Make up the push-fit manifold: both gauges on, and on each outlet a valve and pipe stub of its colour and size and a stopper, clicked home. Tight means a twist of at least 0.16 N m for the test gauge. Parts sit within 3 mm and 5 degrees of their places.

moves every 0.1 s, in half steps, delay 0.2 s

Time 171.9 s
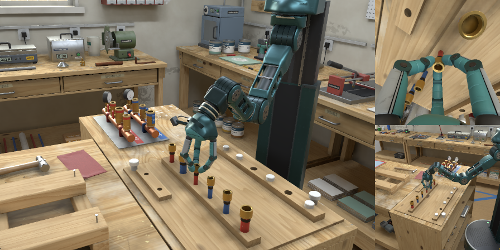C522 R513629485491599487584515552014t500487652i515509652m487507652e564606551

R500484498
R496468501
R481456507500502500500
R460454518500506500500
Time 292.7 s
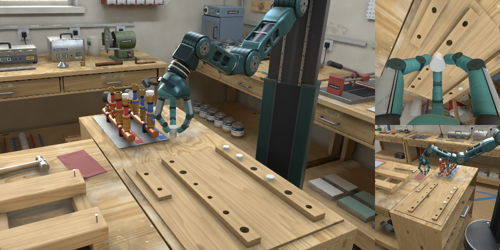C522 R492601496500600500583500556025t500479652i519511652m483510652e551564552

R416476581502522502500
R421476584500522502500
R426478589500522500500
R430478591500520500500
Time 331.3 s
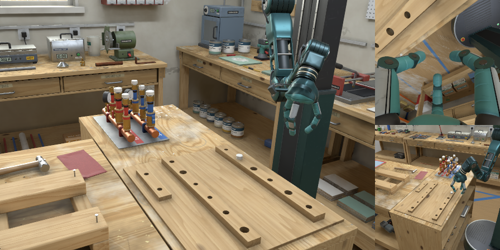C522 R588607515500600500561500579050t500467652i529517653m471517652e594594577

B500500433
B500500440
B500500448
B500500456
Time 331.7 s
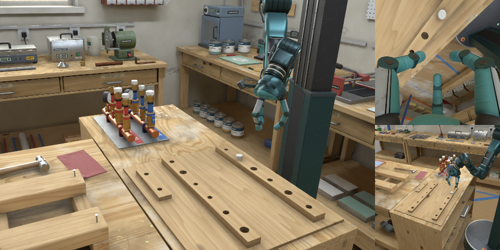C522 R566607521500600500576500565050t500467652i529517653m471517652e585594581

B500500465
R502500500 B500500474
B500500483
R502500498
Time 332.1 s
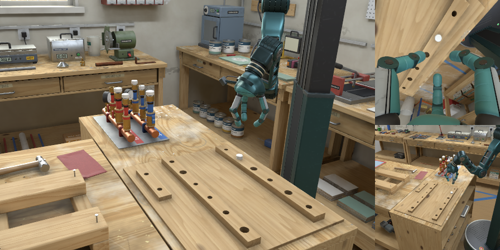C522 R553607528500600500584500554050t500467652i529517653m471517652e579594585

hold
hold
hold
hold
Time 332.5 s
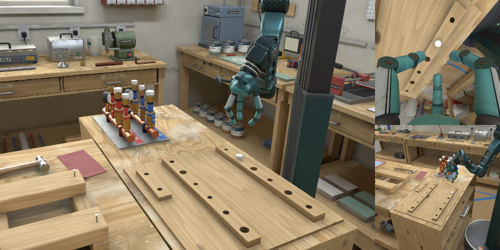C522 R550607529500600500586500551050t500467652i529517653m471517652e578594586

hold
R500516500
R500534498
R500556498
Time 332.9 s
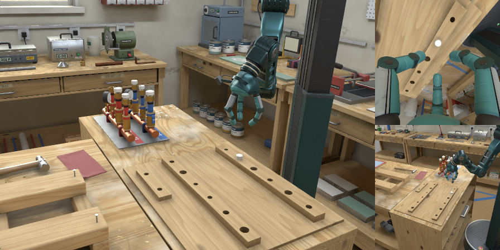C522 R550607529499600500586501552050t500467652i529517653m471517652e578594586

R500568498
R502570502
R505562503
R505546503
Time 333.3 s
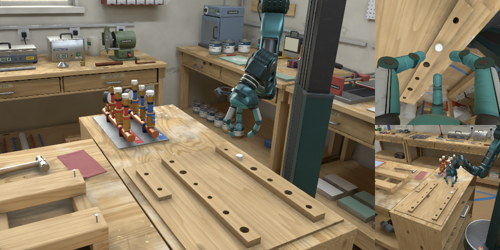C522 R550619529499600500586500552050t500467652i529517653m471517652e580596591

R502528502
R500512500
R500504500
R500500500500500498500
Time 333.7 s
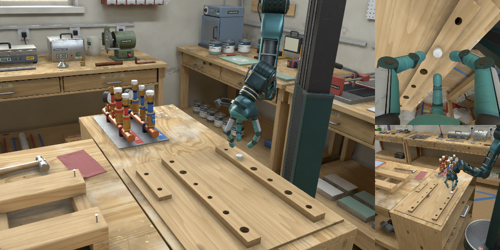C522 R551628529499600500586500552050t500467652i529517653m471517652e581599596

hold
hold
R500516500t500502500i497498500m502499500
R500534500t500504500i495497500m504498500
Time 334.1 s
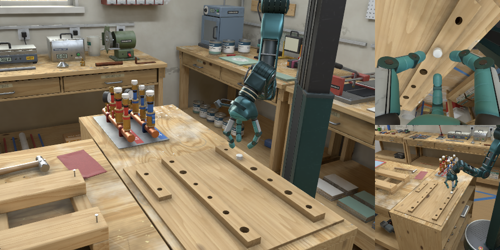C522 R551628529500600500586500552050t500467652i529517653m471517652e581599596

R500546502
R500546502t500504500i495497500m504498500
R500538502t500504500i495497500m504498500
R500524500t500504500m504498500
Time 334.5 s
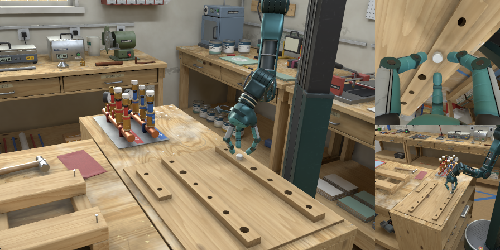C522 R551635529500600500586499552042t500470652i525514653m474515652e582599598

R500514500t500504500i495497500m504498500
R500508500t500504500i495497500m504498500
Rt500504500i495497500m504498500
Rt500504500i495497500m504498500
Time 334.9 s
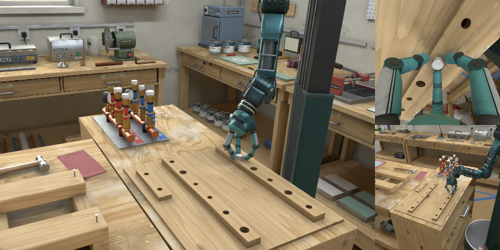C522 R551639529500600500586500552032t500475652i519511653m478512652e582600600

Rt500504500i495497500m504498500
Rt500504500i495497500m504498500
Rt500504500i495497500m504498500
Rt500501500i498499499m501499499
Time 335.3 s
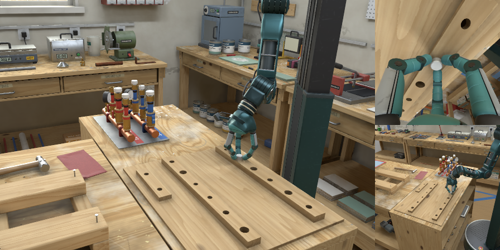C522 R551640530500600500586500552021t500480652i514508653m482510652e582600600

Rt500513494i482490489m518490490
Rt500525484i468482473m532481475
Rt500533477i461477461m540477463
Ri462478463
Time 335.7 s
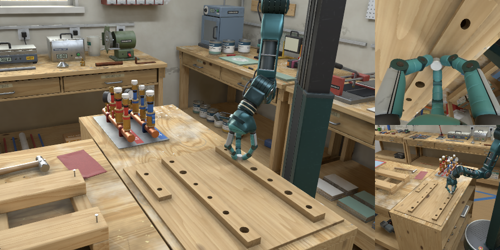C522 R551640529500600500586500552017t500482652i512507652m484509652e582600600

R500496500t500531479i463479464
R502482500i463479465
R500464498
R493444495500500502500
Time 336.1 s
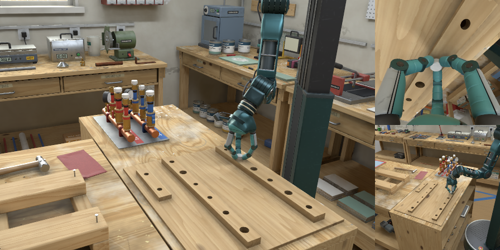C522 R551639530500600500586500552014t500484651i510506651m484509652e582600600

R482428490500502502500
R458418486500506502500
R435418483502508500500
R413426486502510500500
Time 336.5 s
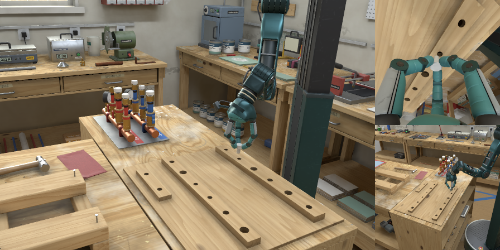C522 R549627528499600500586501551014t500484651i510506651m484509652e581599596

R402436492502512502500
R395446499502514502500
R394452505502514500500
R393456511500514500500
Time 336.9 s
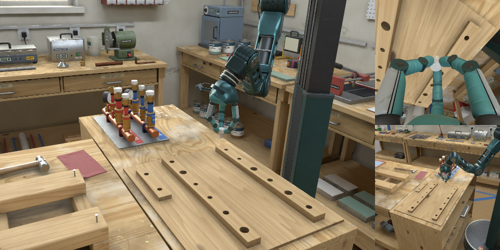C522 R531612525499600501590500544014t500484651i510506651m484509652e572592584

R391458517500512502500
R392462525500512502500
R393466531502512502500
R396468539500514502500i463480465m540477463
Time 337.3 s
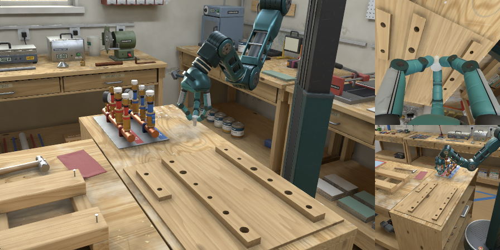C522 R508604528499600502593500536014t500484651i510506651m484509652e558583578

R397468543500514502500i463480465
R400468551500514500500i463480466
R403470556500512500500
R406472562500512502500
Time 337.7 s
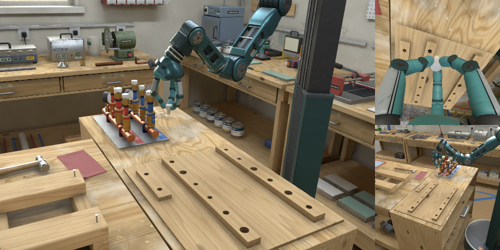C522 R487597536499600503597500526014t500484651i510506651m484509652e545575578

R406472566500514502500i463480466
R411474571500514502500i463480466
R416476577500514500500i463480466
R420478580498512500500i463480466
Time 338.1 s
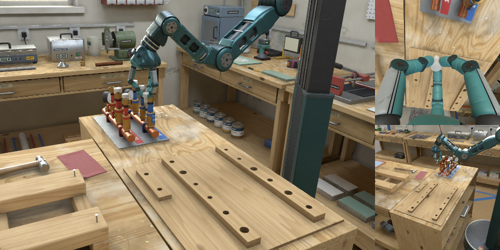C522 R467591548500600503599500517014t500484651i510506651m484509652e533567582

R423478584498512500500i463481466
R426482589500514502500i463481466
R431482595500514502500i463481466
R437484596498514502500t499530479i463481466
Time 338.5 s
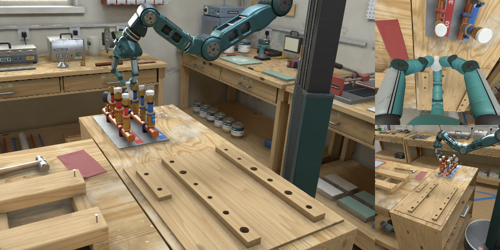C522 R451587565500600503600499508014t500484651i510506651m484509652e522559590

R441486599498514500500t499530479i463481466
R446492603498514500500t499530479i463481466
R450494606498514502500t499530480i463481467
R456500605498514502500t499530480i463481467
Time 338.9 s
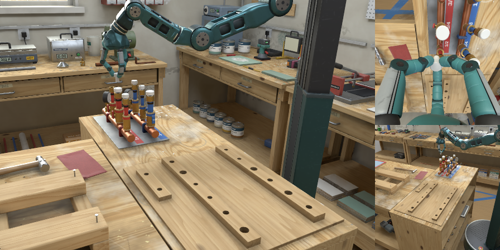C522 R437584585500600502600500498014t500484651i511506651m484509652e514552600

R464506600498514500500i463481466m540476462
R473514583498510500500i463481466m540476462
R483522563500508500500i463481466m540476462
R491524538t499530480i463481467
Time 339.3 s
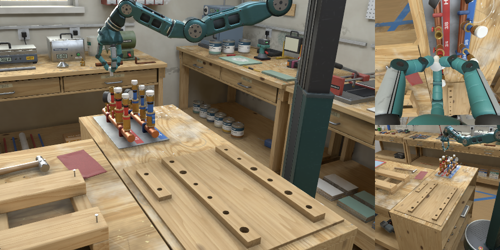C522 R429584606500600500599500488014t500484651i511506651m484509652e509546612

R496520517500502502500t499530480i463481467m540476462
R501512504t499530480i463481467m540476462
R500504500t499530480i463481467m540476462
R500500500t499530480i463481467m540476462
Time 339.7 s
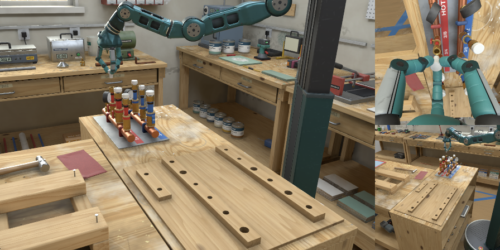C522 R427589613500600500599500485014t500484651i511506651m484509651e508546617

Rt499530480i463482467m540476462
Rt499530480i463482467m540476462
Rt499530480i463482467m540476462
Rt499530479i463482467m540476461
R500500502t499530479i463482467m540476461
Rt499530479i463482467m540476461
Rt499530480i463482468
Rt499530480i463482468
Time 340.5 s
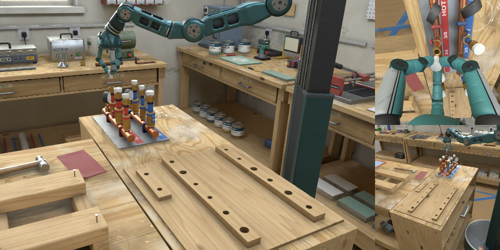C522 R427589613500600500599500485014t500484650i511506651m484509651e508546617

Rt499530480i463482468m540476461
R502508498498500498500t499530480i463482468m540476461
R503520495496500499500t499530480i463482468m540476461
R502528498494500499500t499530480i463482468m540476461
R500530498t499530480i463482468m540476461
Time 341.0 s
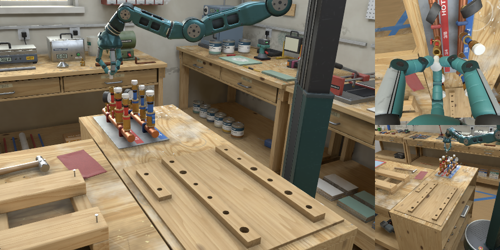C522 R427590613500600499599500485014t500484651i511506651m484509651e508547617

R500526500t499530480i463482468m540476461
R502522498t499530480i463482468m540476461
R500518500t499530480i463482468m540476461
R500516500t499530479i463482468m540476460
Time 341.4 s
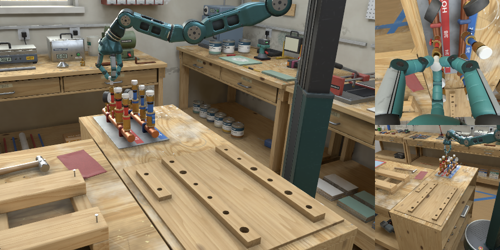C522 R427596612501600497599499485014t500484651i511506651m484509651e509549618

R500518500t499530479i463482468m540476460
R498522500t499530480i463483468m540476461
R498526500t499530480i463483468m539476462
R498526502t499530480i463483469m539476462
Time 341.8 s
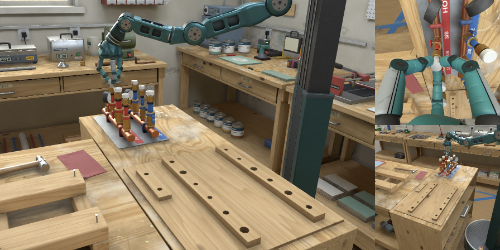C522 R427600612501600497599499485014t500484650i511506651m484509651e509550618

R498528502t499530480i463483469m539476462
R500540502t499530480i463483469m539476463
R500546500t499530480i463483469m539476463
R500546500t500530479i463479464m539478466
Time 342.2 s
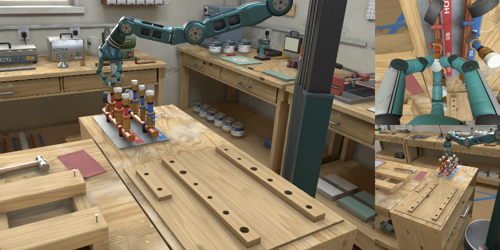C522 R427602612499600497599500486014t500484650i511506651m485509651e509549618

R500536500499500494500
R500520500
R500508500
R500500500
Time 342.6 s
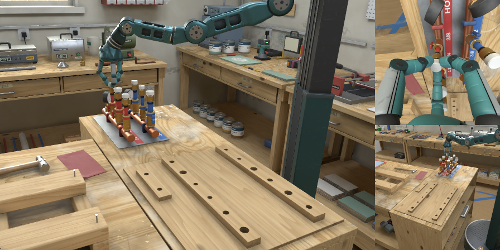C522 R427602612499600496599501486014t500484650i510506650m484509651e509549618

R502496500
hold
hold
hold
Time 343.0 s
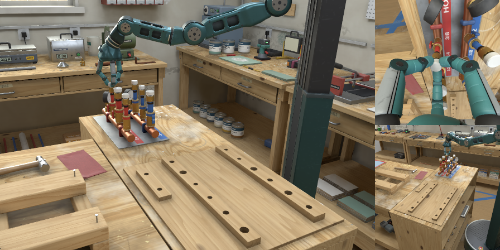C522 R427602612501600496599499486014t500484650i510506650m484509651e509550618

R500500500t500516491i479488485m523487486
R500502500t500500499i499500500m501500500
Rt500499500i501500500m499500500
Rt500499500i501500500m499501500
Rt500499500i501500500m499500500
R498500500t500498500i501501500m499501500
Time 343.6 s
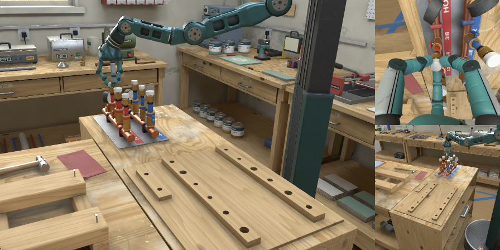C522 R427602612501600496599499486019t500481651i512507651m482510652e509549618

R500488500t500490501i512507500m493504500
R500470498t500483501i521512500m486508500
R503460479500498500500t500480501i522513501m483510500
R508456456500492500500t500484501i516509501m486508500
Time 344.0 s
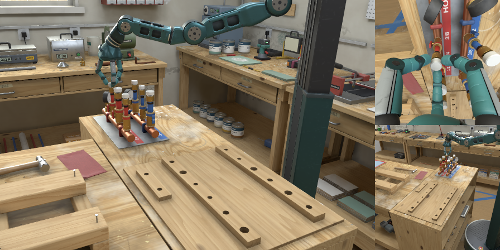C522 R427601612501600496599499485030t500475651i517510651m479512652e509549618

R516462429500486500500t500492501
R523468408500484500500m496502500
R530476399502482500500
R534478398502482500500
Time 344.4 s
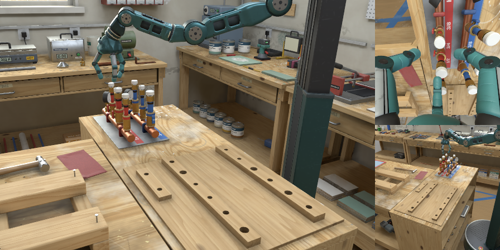C522 R429592602501600496600499492068t500457653i536521652m463521652e510549614

R539480402500480498500
R541480403498480498500
R547482404500482500500
R551484406500482500500
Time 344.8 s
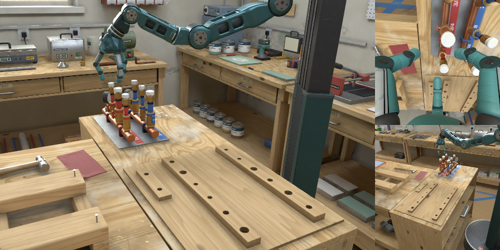C522 R436588581502600497600499505069t500457653i537521652m463522652e513551603

R556484409500480500500
R558484411500480498500
R563486414500480498500
R565488416500480498500
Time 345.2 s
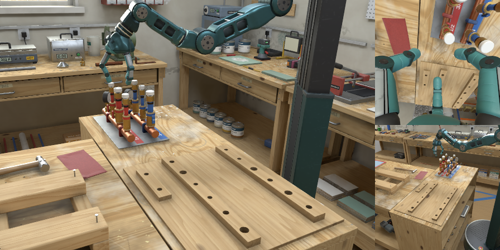C522 R447584562501600497598499519069t500457653i537521652m463522652e518554594

R568490422498480500500
R567490428498482500500
R558496441500486498500
R548498455500488498500
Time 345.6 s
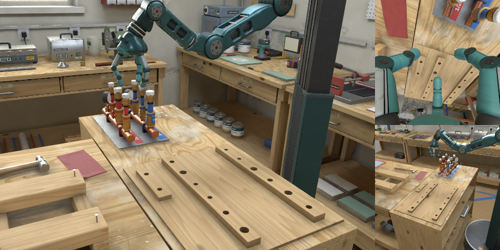C522 R461582546502600497595499533069t500457653i537521652m463522652e524557585

R532502471500492500500
R520504485500494500500
R509504493
hold
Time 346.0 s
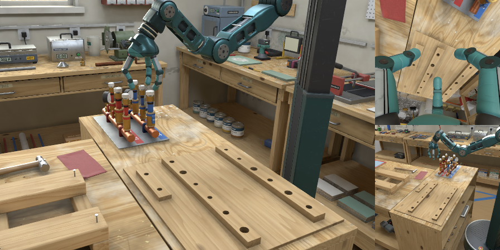C522 R470582537502600498592499540069t500457653i537521652m463522652e529559580

hold
hold
hold
hold
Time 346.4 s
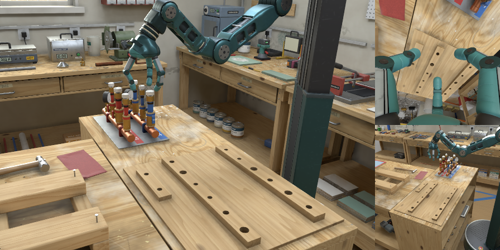C522 R471582536503600497591499540069t500457653i537521652m463522652e530560579

hold
hold
hold
hold
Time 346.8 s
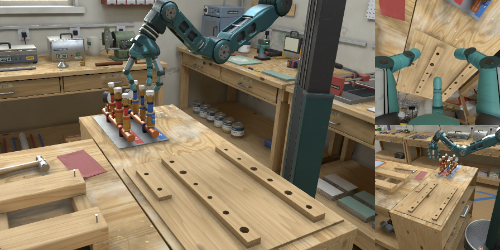C522 R471582537503600497591499540069t500457653i537521652m463522652e529560579

hold
hold
hold
hold
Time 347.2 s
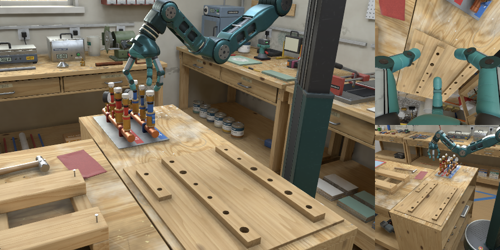C522 R471582537503600497591499540069t500457653i537521652m463522652e529560579

done
